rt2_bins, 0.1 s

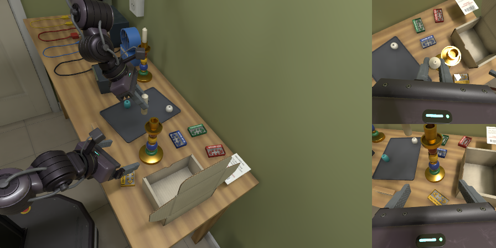R 423 2 148, 62 51 -60, 63 -77 0, 103. L 502 141 220, 58 -12 -81, -20 -98 0, 19. Base. Camera 434 -366 713, 27 61 -74, 96 -22 17

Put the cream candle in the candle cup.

0 128 128 128 128 128 128 16 126 118 138 128 128 128 224 128 128 128
